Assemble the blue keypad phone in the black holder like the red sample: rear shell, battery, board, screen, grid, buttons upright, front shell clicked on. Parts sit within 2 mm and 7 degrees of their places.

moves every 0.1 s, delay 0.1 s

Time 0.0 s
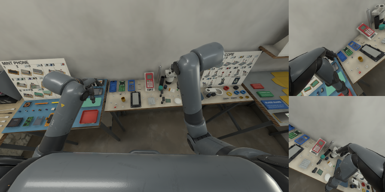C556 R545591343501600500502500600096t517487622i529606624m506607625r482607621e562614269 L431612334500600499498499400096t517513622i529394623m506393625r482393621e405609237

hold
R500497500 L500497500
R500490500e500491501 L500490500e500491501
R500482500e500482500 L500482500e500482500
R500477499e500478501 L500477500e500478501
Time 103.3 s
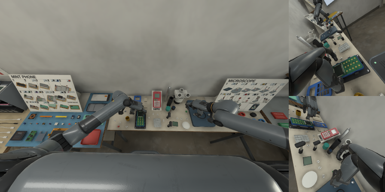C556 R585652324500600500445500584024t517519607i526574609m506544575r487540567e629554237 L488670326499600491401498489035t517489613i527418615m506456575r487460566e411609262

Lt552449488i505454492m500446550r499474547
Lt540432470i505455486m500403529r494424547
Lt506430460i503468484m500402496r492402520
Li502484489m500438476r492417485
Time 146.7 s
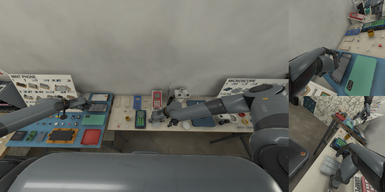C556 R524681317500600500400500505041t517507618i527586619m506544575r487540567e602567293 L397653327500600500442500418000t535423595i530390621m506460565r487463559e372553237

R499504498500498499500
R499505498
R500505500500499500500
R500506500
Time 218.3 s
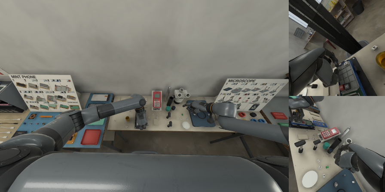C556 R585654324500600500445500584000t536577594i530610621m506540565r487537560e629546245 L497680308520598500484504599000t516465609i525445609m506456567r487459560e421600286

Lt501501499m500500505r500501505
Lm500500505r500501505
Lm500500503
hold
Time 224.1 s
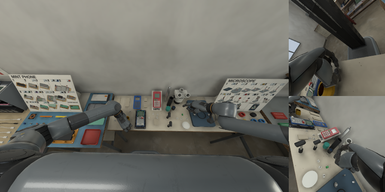C556 R585654324500600500445500584000t536577594i530610621m506540565r487537560e629547245 L467688306520598509446503584000t517465607i525445608m506456572r487460564e397596268

Lm500500497
Lm500500497r500499498
L500499500
L500498500
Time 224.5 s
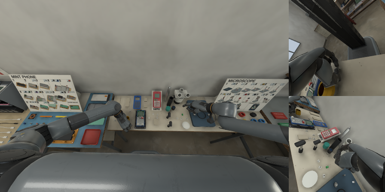C556 R585654324500600500445500584000t536577594i530610621m506540565r487537560e629547245 L467688306520598509446503584000t517465608i525445609m506456568r487459561e397595268

L500496500m500500499r500499499
L500495500
L500491499
L503487497500501500500
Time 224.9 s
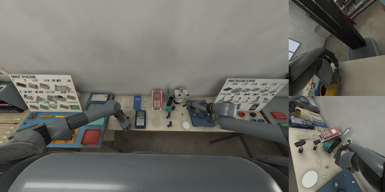C556 R585654324500600500445500584000t536577594i530610621m506540565r487537560e629547245 L467686306520598509446503584000t517465608i525445609m506456567r487458560e397595268

L511480490500504500500
L521477483500507501500
L532483481499511501500
L538492486499516500500
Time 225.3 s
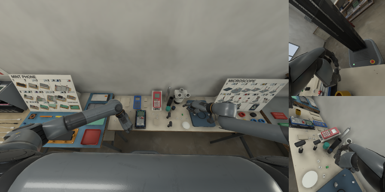C556 R585654324500600500445500584000t536577594i530610621m506540565r487537560e629547245 L474677300520598507452503588000t517465608i525445609m506456567r487458560e395593268

L536498505500518500500
L528500525500517501500
L518499534499514500500
L509499533499511500500
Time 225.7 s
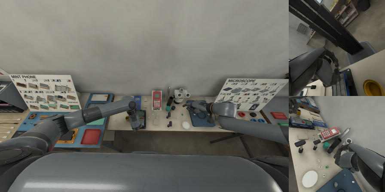C556 R585654324500600500445500584000t536577594i530610621m506540565r487537560e628547245 L487676305520598502476503597000t517465608i525445609m506456567r487458560e408597280

L503501524500507500500
L501503513
L500502506
hold
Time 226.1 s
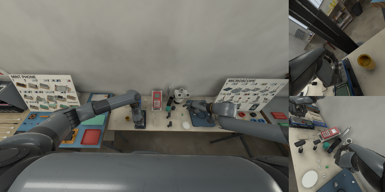C556 R585654324500600500445500584000t536577594i530610621m506540565r487537560e628547245 L489677314521598499484504599000t517465608i525445609m506456567r487458560e417597287

hold
hold
L499502500501500500500
L499504500501500499500
L499506500
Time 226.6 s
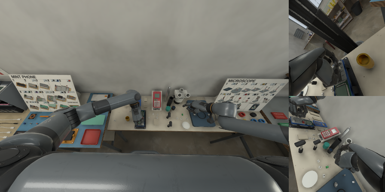C556 R585654324500600500445500584000t536577594i530610621m506540565r487537560e629547245 L489677314521598500484503599000t517465608i525445609m506456567r487458560e417597288

L500506500
L500505500
L500504500
hold
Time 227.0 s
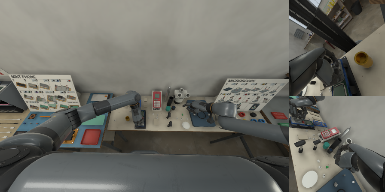C556 R585654324500600500445500584000t536577594i530610621m506540565r487537560e629547245 L489680314522598500484503599000t517465608i525445609m506456567r487458560e418597287

hold
hold
Lt501497499i500503499
Lt500499500i500501500
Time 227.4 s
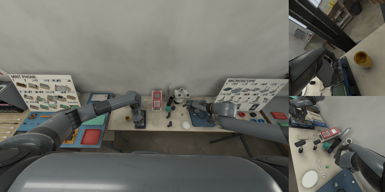C556 R585654324500600500445500584000t536577594i530610621m506540565r487537560e629547245 L489680314521598500484503599000t517465608i525445609m506456567r487458560e418598287

Lt500501500i500499500
hold
Lt500503500i500497500
Lt500503500i500497500
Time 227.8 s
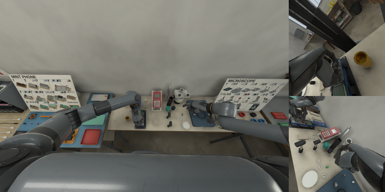C556 R585654324500600500445500584000t536577594i530610621m506540565r487537560e629547245 L489680315521598500484503599000t517465608i525445609m506456567r487458560e418598287

Lt500502500i500497500
Li500498500
hold
hold
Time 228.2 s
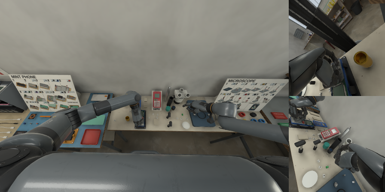C556 R585654324500600500445500584000t536577594i530610621m506540565r487537560e629547245 L489680315521598500484503599002t517468608i525442609m506456567r487458560e418598287

hold
hold
hold
hold
hold
